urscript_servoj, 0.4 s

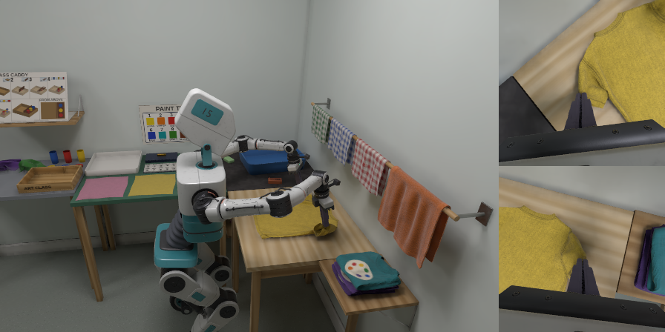R joints 111 31 -108 77 -79 76 -141, 602 -185 89, 24 3 -97, 10 -100 0, 2. L joints 91 39 -82 78 87 -80 5, 614 204 54, 26 -17 -95, -56 -83 0, 2. Torso joints 209. Base. Camera -12 -1416 1024, 17 88 -44, 98 -18 2
servoj([1.9388, 0.5373, -1.8878, 1.3508, -1.3854, 1.3328, -2.4606]) # right
rq_move(250) # right
servoj([1.5800, 0.6767, -1.4348, 1.3581, 1.5211, -1.3980, 0.0904]) # left
rq_move(251) # left
set_torso([0.209])
set_base([0.000, 0.000, 0.0000])

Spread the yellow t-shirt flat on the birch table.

servoj([1.8628, 0.6025, -1.8815, 1.2909, -1.4036, 1.2780, -2.7345]) # right
rq_move(255) # right
servoj([1.5447, 0.6665, -1.4153, 1.2507, 1.5612, -1.3865, -0.1806]) # left
